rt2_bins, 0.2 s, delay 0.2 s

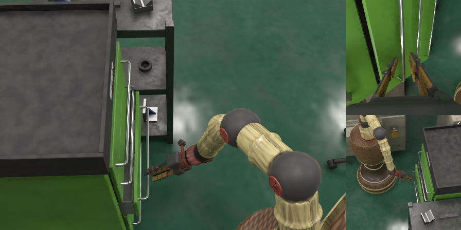R 590 -131 96, 61 40 -68, -57 -37 -73, 36. Camera 181 397 1617, 27 -46 -85, -86 -52 0

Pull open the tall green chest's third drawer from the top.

0 131 131 124 128 128 128 185
